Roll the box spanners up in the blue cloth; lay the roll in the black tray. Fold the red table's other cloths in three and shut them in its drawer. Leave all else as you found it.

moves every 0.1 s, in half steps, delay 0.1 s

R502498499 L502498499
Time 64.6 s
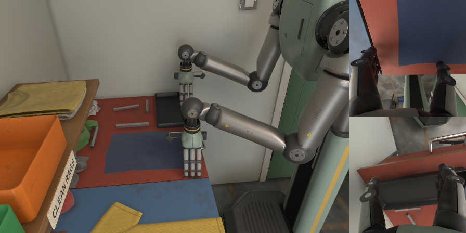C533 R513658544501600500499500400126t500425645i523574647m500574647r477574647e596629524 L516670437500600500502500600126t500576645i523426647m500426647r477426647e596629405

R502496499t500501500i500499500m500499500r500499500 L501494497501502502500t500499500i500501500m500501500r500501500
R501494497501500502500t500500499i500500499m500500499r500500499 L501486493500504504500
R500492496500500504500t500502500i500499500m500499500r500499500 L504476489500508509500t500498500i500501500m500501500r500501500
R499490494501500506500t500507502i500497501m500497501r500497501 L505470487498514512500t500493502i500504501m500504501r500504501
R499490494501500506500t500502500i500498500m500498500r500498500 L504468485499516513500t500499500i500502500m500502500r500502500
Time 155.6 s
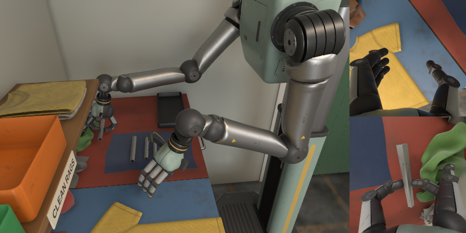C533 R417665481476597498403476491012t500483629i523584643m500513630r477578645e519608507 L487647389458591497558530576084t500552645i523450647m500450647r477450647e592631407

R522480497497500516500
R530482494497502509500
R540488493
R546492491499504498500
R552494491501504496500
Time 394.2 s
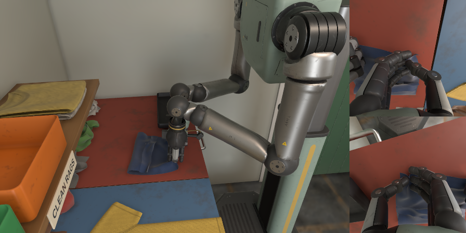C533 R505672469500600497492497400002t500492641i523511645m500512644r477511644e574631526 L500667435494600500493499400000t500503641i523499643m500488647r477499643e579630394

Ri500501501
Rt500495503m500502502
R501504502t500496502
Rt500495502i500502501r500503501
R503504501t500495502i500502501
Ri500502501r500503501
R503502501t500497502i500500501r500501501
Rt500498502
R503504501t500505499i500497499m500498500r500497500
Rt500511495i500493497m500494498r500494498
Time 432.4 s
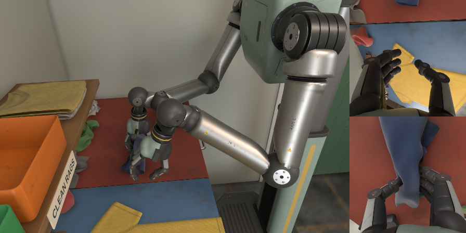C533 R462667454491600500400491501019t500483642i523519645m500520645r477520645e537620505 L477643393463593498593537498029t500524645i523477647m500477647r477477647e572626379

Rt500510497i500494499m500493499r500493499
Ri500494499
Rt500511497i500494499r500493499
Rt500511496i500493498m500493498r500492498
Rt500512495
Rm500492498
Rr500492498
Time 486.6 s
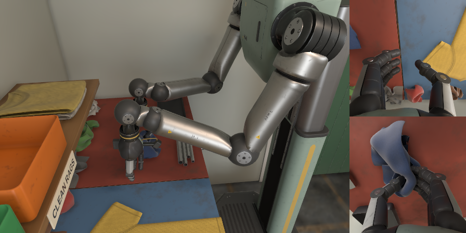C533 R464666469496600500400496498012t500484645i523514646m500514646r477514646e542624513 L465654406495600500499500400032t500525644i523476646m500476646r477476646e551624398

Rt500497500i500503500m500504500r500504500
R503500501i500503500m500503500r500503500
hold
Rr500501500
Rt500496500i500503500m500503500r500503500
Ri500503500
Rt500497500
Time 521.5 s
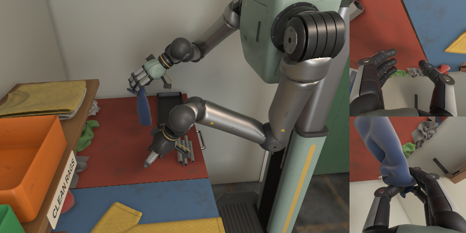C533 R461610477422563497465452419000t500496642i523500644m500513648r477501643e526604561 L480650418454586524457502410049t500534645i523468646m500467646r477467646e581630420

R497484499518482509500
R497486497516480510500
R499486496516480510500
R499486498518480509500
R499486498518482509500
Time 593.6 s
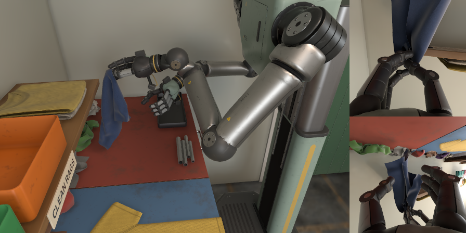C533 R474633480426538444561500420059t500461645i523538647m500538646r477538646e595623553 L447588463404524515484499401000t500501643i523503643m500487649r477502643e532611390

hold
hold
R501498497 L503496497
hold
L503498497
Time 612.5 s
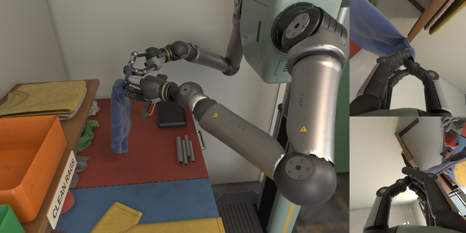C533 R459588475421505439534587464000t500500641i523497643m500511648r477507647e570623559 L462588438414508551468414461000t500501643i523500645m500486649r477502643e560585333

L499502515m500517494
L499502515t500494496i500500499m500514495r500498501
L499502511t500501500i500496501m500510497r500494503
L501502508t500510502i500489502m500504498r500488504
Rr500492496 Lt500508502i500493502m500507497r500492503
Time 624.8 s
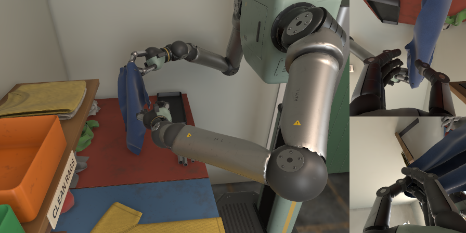C533 R459588475421505439534587463000t500500641i523496642m500512648r477497643e570623559 L480619448476524594403500475030t500524645i523477647m500477647r477477646e555581333

hold
hold
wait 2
L500500506
L500502513
L500504519
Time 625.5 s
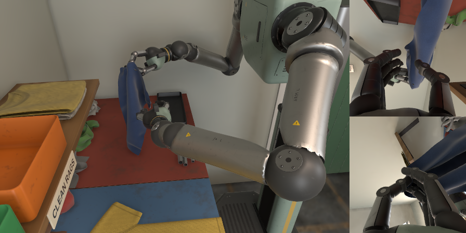C533 R459588475421505439534587463000t500500641i523496642m500512648r477497643e570623560 L480620449476524594403500475030t500524645i523477647m500477647r477477646e554582333

L499504522
L497504522
L497504524498500501500
L497504524
L496504525
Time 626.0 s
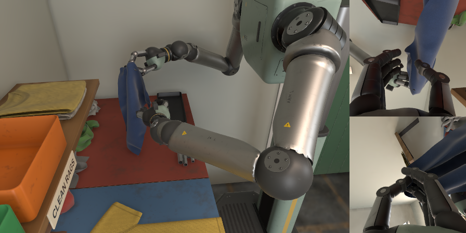C533 R459588475421505439534587463000t500500641i523496642m500512648r477497643e570623560 L479621455476524594403500476030t500524645i523477647m500477647r477477646e551585336

L497504524
L498502520
L497502518
L498502513
L501500508
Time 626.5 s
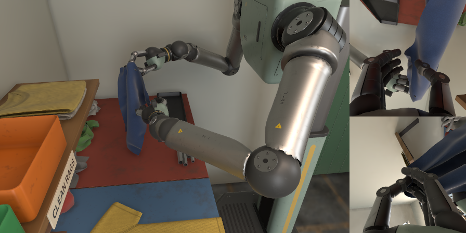C533 R459588475421505439534587463000t500500641i523496642m500512648r477497643e570623559 L478622460476524594403500476030t500524645i523477647m500477647r477477646e548588339

hold
L503498501
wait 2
Lt500499500i500501500m500501500r500501500
hold
L503498501t500497500i500503500m500503500r500503500
Lt500495499m500502500r500502500
Lt500498500i500501500m500501500r500501500
Li500501500m500501500r500501500
Lt500498500i500503500m500503500r500503500
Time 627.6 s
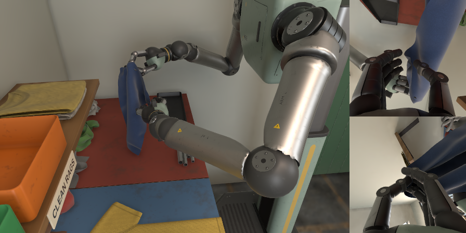C533 R459588475421505439534587463000t500500641i523496642m500512648r477497643e570623560 L477622461476524594403500475024t500521645i523480647m500480646r477480646e547588340

L503498501t500497499i500502500m500501500r500501500
Lt500492497i500504499m500504499r500503499
Lt500499500i500501500m500502500r500501500
Lt500497500i500502500r500502500
L503498501t500502502m500500501r500500501
Lt500500501i500502500m500502500r500503500
Lt500495498i500503499m500503499
Lt500499500i500501500m500501500r500501500
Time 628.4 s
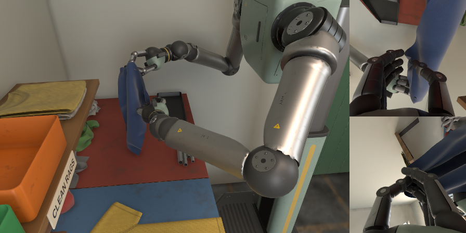C533 R459588475421505439534587463000t500500641i523496642m500512648r477497643e570623560 L478622461476524594403500475017t500518645i523484646m500483647r477483646e547588340

L503496501t500498500i500503500m500503500r500503500
Lt500497500i500502500m500502500
Lt500500501i500501500m500501500r500501500
Lt500499500r500501500
Lt500494498i500504499m500504499r500504499
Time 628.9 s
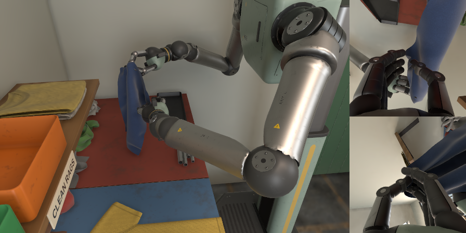C533 R459588475421505439534587463000t500500641i523496642m500512648r477497643e570623560 L478622461476524594403500475012t500515645i523486646m500486646r477486646e547588340

Lt500499500i500501500m500501500r500501500
Lt500501500i500500501
Lt500496499i500502500m500502500r500502500
Lt500501501i500500501m500500501r500500501
Lt500499500i500501500m500501500r500501500
Lt500494498i500504499m500504499r500504499
Lt500499501i500503500m500503500r500503500
L503498501t500497501i500505500m500504500r500504500
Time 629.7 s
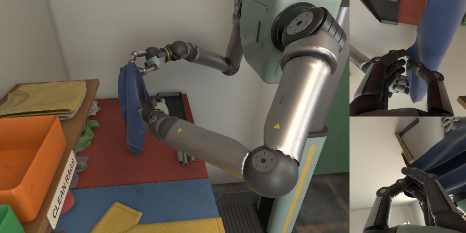C533 R459588475421505439534587463000t500500641i523496642m500512648r477497643e570623560 L478622461476524594403500475005t500511644i523489647m500488646r477489646e547588340

Lt500498502i500504501m500504501r500504501
Lt500496501i500505500m500504500r500505500
Lt500495500i500506500m500505500r500505500
Lt500494499i500506499m500507499r500506499
Lt500493499r500505500
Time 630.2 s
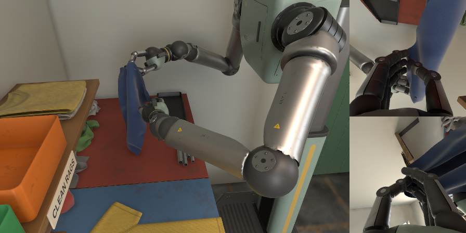C533 R459588475421505439534587463000t500500641i523496642m500512648r477497643e570623560 L478622461476524594403500475000t500508646i523495647m500491648r477495647e547588340

Lt500494498i500502499m500505498r500501500
Lt500487494i500505498m500509496r500504498
Lt500481490i500508496m500513494r500507496
Lt500480489i500508496m500515493r500508496
Lm500515494
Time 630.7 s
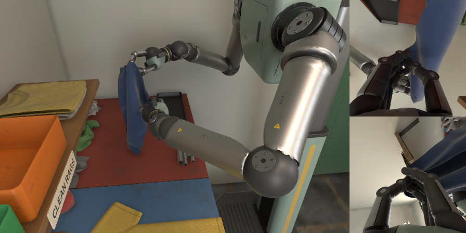C533 R459588475421505439534587463000t500500641i523496642m500512648r477497643e570623560 L478622461476524594403500475000t500504645i523502645m500490649r477501645e547588340

Lt500485491
Li500501500r500501500
Lm500517493
hold
hold
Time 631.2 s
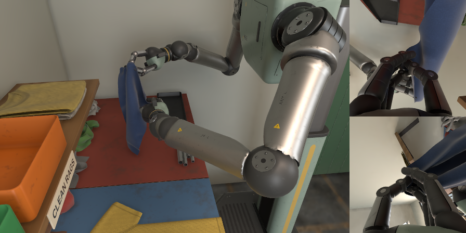C533 R459588475421505439534587463000t500500641i523496642m500512648r477497643e570623560 L478622461476524594403500475000t500500643i523507642m500489649r477506643e547588340

hold
hold
hold
hold
hold
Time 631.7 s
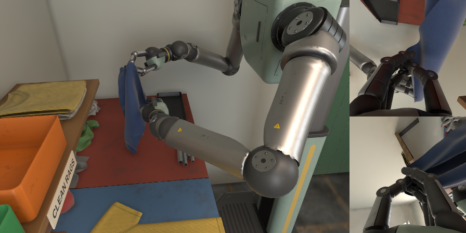C533 R459588475421505439534587463000t500500641i523496642m500512648r477497643e570623560 L478622461476524594403500475000t500500643i523507642m500489649r477506643e547588340

hold
hold
hold
hold
hold
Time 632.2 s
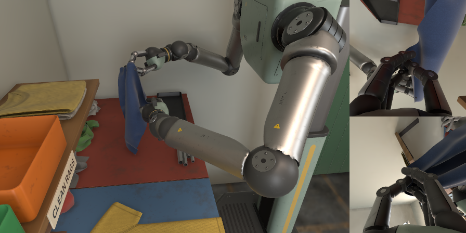C533 R459588475421505439534587463000t500500641i523496642m500512648r477497643e570623560 L478622461476524594403500475000t500500643i523507642m500489649r477506643e547588340

hold
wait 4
R503498501499500498500 L502496499501498502500
R503498501497500497500 L499492496
L498490494500498500500
R503498501497498497500 L497490492500498500500
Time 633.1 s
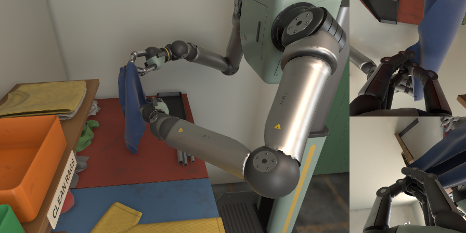C533 R459588475421505439535586462000t500500641i523496642m500512648r477497643e569623560 L477621461475524594403499474000t500500643i523507642m500489649r477506643e548588340

R503498501496498495500 L497492492500496500500
R501498502494500496500 L497492492503496501500
R503496501495500497500 L500490494
R503498501496498495500e497500497 L500490494500496500500t500487493
R503498501496498495500e495500497 L498490494500496500500
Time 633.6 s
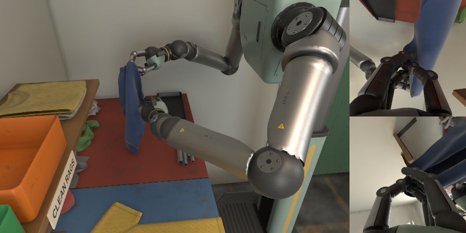C533 R459588475421506438538583459000t500500641i523496642m500512648r477497643e569622560 L476619459473523593404500472000t500500643i523507642m500489649r477506643e549587339

R503498501494498496500e494500502 L498492494503496501500
R503498501494500496500 L498490494
R501498502496500495500 L498490494500496500500
R503496501496498495500 L497490492500496500500
R503498503497498497500 L499492492
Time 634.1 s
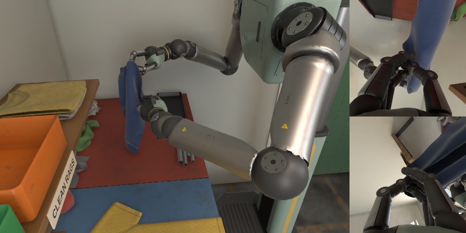C533 R459588475422507437542579456000t500500641i523496642m500512648r477497643e568622560 L475617457469522592405499469000t500500643i523507642m500488649r477506643e551586337

R503498501495500497500 L500490494503498501500
R503498501494500496500 L498490494503496501500
R503498501496498495500 L498492494
R503498501496498495500 L498492494500496500500
L498490494
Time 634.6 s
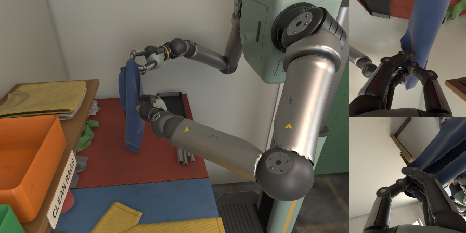C533 R459588476423507436546576454000t500500641i523496642m500512648r477497643e567622562 L474615455467521592406500466000t500500643i523507642m500488649r477506643e552586336

R501498502495500497500 L498490494501496502500
R501498502494498496500 L497490492
R503498501496498495500 L499490492502498499500
R503498503496500495500 L498490494502496499500
R503496503494500496500 L498490494
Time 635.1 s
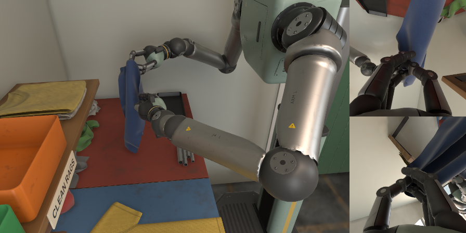C533 R459588476424508435549572451000t500500641i523496642m500511648r477497643e566621562 L473613453464520591407500463000t500500643i523507642m500488649r477506643e553585335

R503496501495498497500 L498490494501498502500
R503498501497498497500 L498490494501496502500e501492496
R501498502496500495500 L500492494
R501498502494500496500 L497492492502496499500
R503498501495498497500 L497490492
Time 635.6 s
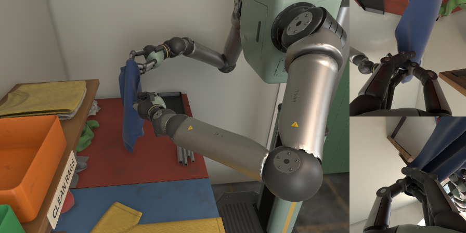C533 R458587476425508434553568449000t500500641i523496642m500511648r477497643e566621563 L472610451461520590408499460000t500500643i523507642m500488649r477506643e554583334

R504498501497498497500 L498490494501498502500
R503498501496498495500 L498490494501496502500
R503498501496500495500 L498492494
R503498501497500497500 L500492494500498500500
R503498501494498496500 L500490494501496502500
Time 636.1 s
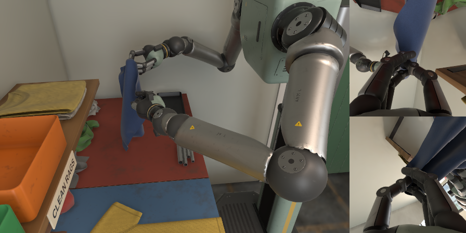C533 R458587476426509433556564447000t500500641i523496642m500511648r477497643e565620564 L471608449458518589410499457000t500500643i523507642m500488649r477506643e555582333

R501498504494498496500 L498488494503496501500
R503498503496500495500 L498490494502496499500
R503498501497500497500 L498492494
R503498501495498497500 L498490494501498502500
R503498501494498496500 L498490494501496502500
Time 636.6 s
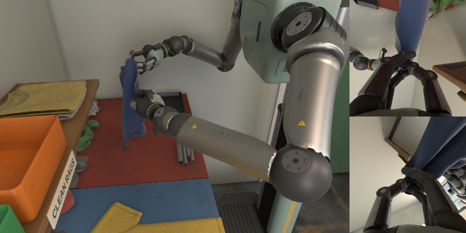C533 R459587477427509432559559444000t500500641i523496642m500511648r477497643e564620565 L470606447455517588411500455000t500499643i523507642m500488649r477506643e557581332

R503498501496500495500 L499490496
R501496502496500495500 L499490496499496503500
R501496504496498495500 L499488496499496503500
R503498503497498497500 L499490496499496503500
R503498501497498497500 L498490494499496503500
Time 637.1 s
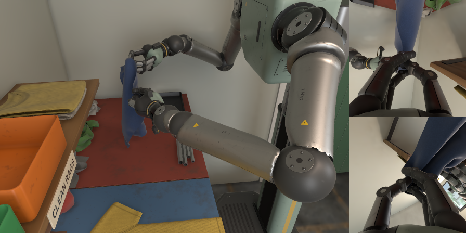C533 R458587477428510431562554443000t500500641i523496642m500511648r477497643e563619566 L468603446452517586413498451000t500499643i523507642m500488649r477506643e557580331

R503498501496498495500 L498490494499496503500
R503496501496498495500 L498488494499496503500
R503498501496498495500 L499488496
R501498504496500495500 L499488496501496502500
R501498504496500495500 L499490496499496503500
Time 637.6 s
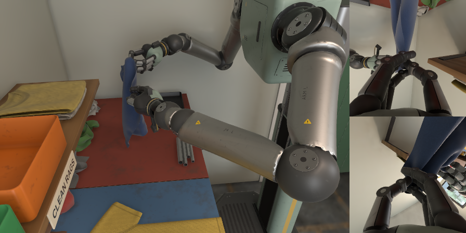C533 R459587477430510430565550442000t500500641i523496642m500511648r477497643e562618567 L467601444449517584414496449000t500499643i523507642m500488649r477506643e558579330

R503498501497498497500 L501490496499496503500
R503498501497498497500 L498488494499496503500
R503498501496498495500 L498490494499496503500
R503498501496498495500 L499488496
R501498504496500495500 L499490496499496503500
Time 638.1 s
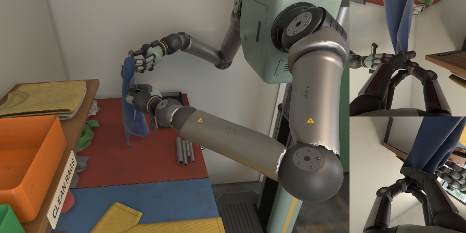C533 R459587477431511428568544441000t500500641i523496642m500511648r477497643e561617568 L466598442445517582416494446000t500499643i523507642m500488649r477506643e559578329

R501498504496500495500 L499490496
R503496501497498497500 L499490496499496503500
R503496501494498496500 L499488496499496504500
L499488496
R503498503496498495500 L498490494501496502500
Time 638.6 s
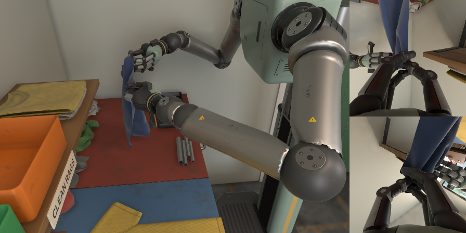C533 R459586478432511427570539441000t500500641i523496642m500511648r477497643e561617568 L465596441442516580418491443000t500499643i523507642m500488649r477506643e559577329

R503498503496498495500 L498490494499496503500
R501498502496500495500 L499490496499496503500
R501498502496500495500 L499488498499496503500
R503498501496498495500 L499488496499496503500
R503498503497498497500 L498488494499496503500
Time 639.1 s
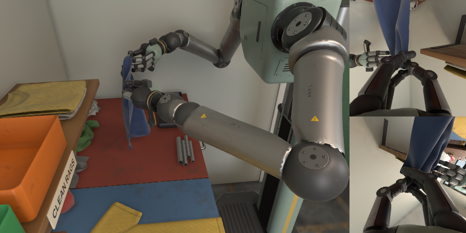C533 R458586478433512426573533440000t500500641i523496642m500511648r477497643e560616569 L464593440439516578421489440000t500499643i523507642m500488649r477506643e560576328

R503498503497498497500 L499488496
R503498501496498495500 L499488496499496503500
R503498501496498495500 L499490496499496503500
R503498501496498495500 L498490494499496503500
R503498501496500495500 L499488496499496503500
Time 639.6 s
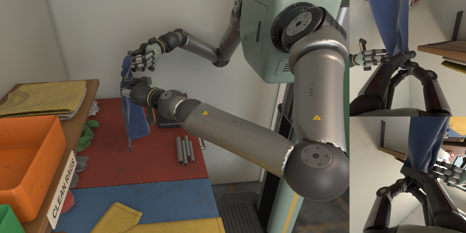C533 R459586478435512425575529440000t500500641i523496642m500511648r477497643e559615570 L463591439437515576423487438000t500499643i523507642m500488649r477506643e560576328

R501496502494500496500 L499488496499496503500
R503496503494498496500 L499490496499496503500
R503498503496498495500 L498490494499496503500
R501498502496498495500 L499488496499496504500
R501498502496498495500 L499488496499496503500
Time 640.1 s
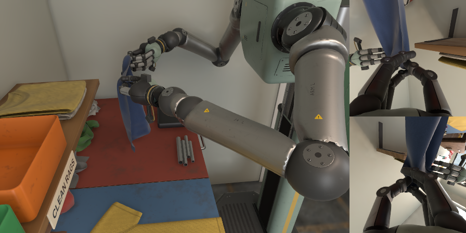C533 R459586479437512424577523440000t500500641i523496642m500511648r477497643e559615570 L462589437433515573425485435000t500499643i523507642m500488649r477506643e561575328

R503498503497500497500 L499490496501496502500
R503498503497500497500 L499488496501496502500
R503498501497498497500 L499490496
L499492496
R503498501499500498500
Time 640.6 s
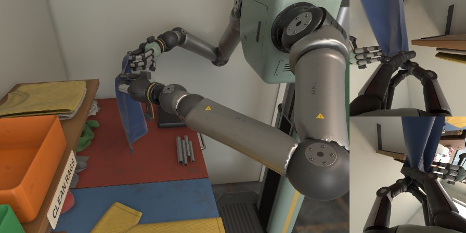C533 R459586479438512423578518440000t500500641i523496642m500511648r477497643e558614571 L461586436431514571428483433000t500499643i523507642m500487649r477506643e561574327

hold
hold
hold
hold
L503498501
